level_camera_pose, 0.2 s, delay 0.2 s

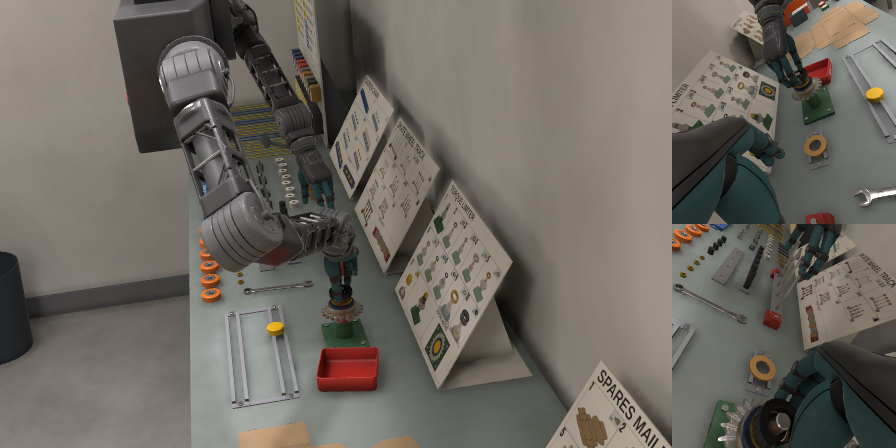R -67 900 1635, 1 100 -1, 17 1 99, 42, tips 15 16 124, 24 74 126, 6 73 126, -10 42 56. L -121 842 1956, 1 100 0, -48 1 88, 96, tips 15 12 123, 23 -106 124, 6 -106 125, -10 -40 66. Camera 1024, -4 41 91, 100 9 0
R483725659501600499517501599042t500500500i500500500m500500500r500500500 L470711739501600500452501588096t500500500i500500500m500500500r500500500

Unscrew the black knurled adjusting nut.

R483724659501600500461500592027t504544484i497477493m500478492r499500500
